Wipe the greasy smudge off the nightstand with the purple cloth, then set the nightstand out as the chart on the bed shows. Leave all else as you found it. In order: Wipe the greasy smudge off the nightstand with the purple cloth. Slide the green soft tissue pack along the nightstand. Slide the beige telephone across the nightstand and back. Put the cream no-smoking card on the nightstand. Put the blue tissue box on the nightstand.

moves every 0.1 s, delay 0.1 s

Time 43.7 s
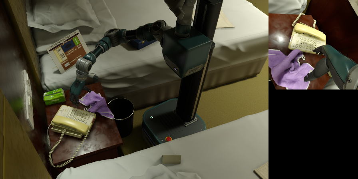C546 R422779501513598518435522427096t515490623i521604625m504604625r488604622l472603603e467729585

R490498506500518500500
R490499506499518501500
R491500506499518501500
R491499506499519501500
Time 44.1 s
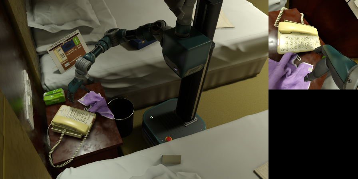C546 R418778504517598512417521448096t515490623i521604625m504604625r488604622l472603603e467728586

R491499506499519501500
R491499506500518500500
R491500506500518500500
R491499506499518501500
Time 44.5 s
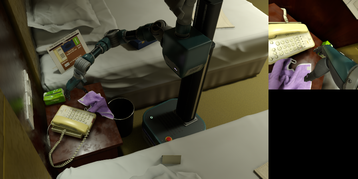C546 R413778506519598506406520473096t515490623i521604625m504604625r488604622l472603603e467729584

R492499506499517501500
R496499504500510500500
R499500501500503500500
hold
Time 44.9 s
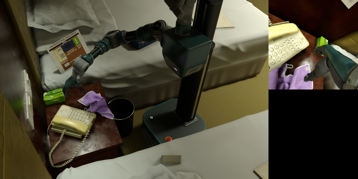C546 R410778508519598502402519492096t515490623i521604625m504604625r488604622l472603603e466730583

hold
R500515495500499501500
R499530489
R497531484501499501500
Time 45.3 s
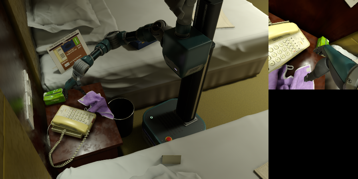C546 R410783507519598502402519491096t515490623i521604625m504604625r488604622l472603603e467731582

R494521480501498502500
R491512477500497503500e496503478
R487505477499497503500
R486501474499496504500
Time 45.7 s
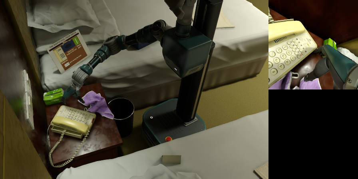C546 R406791499516599503402516489096t515490623i519601625m504604625r488604622l472603603e466736574

R487502472499495504500i503503499
R489502470499494504500i504504499
R491502469499494504500i504504499
R493502469499494504500i505504499
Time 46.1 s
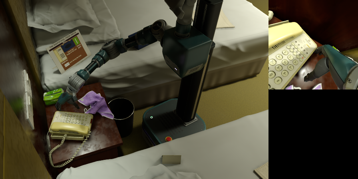C546 R400793488510599502402510483096t515490623i518603625m504604625r488604622l472603603e464736563

R495502470499494504500
R499501480
Ri506501500
R502499496i506500500
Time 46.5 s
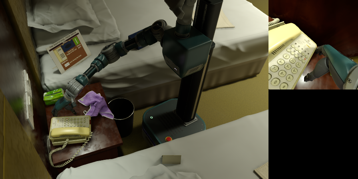C546 R397793479506600502403506478096t515490623i519606624m504604625r488604622l472603603e464737554

Ri506499500
Ri505498500
R503499497
Ri503498501
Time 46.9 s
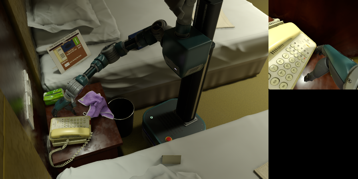C546 R397794479506600502403506478096t515490623i523605624m504604625r488604622l472603603e464737554

Ri501494502
Ri500492503
hold
R501499497i499494501
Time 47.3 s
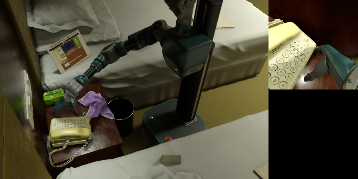C546 R397794478506600502403506477096t515490623i523600626m504604625r488604622l472603603e464737554

R499499488499497502500
R497500477498495503500
R497501471498494504500i501497501
R500502469499494504500
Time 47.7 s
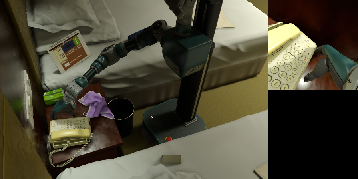C546 R395794473503600500404503474095t515490623i520595626m504604625r488604622l472603603e464737550

R505501470i502496502
R511500472i503497501
R514500473i504498500
R514500473i504498500
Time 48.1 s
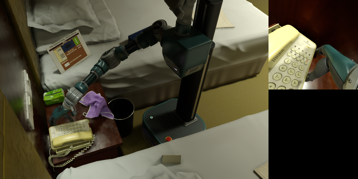C546 R396794462500600500404500471095t514490623i519595627m504604625r488604622l472603603e465736541

R514500473t502500500i504503499e504497480
R513500475i504506498e503496481
R508499485t503500500i503509497
Rt503499500i503510497
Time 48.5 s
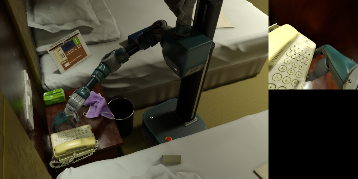C546 R401794452500600500405500470094t514490623i522593628m504604625r488604622l472603603e466736533

Ri502511497
Ri502512496
R502499498i501511496
Rt502499499i500508497
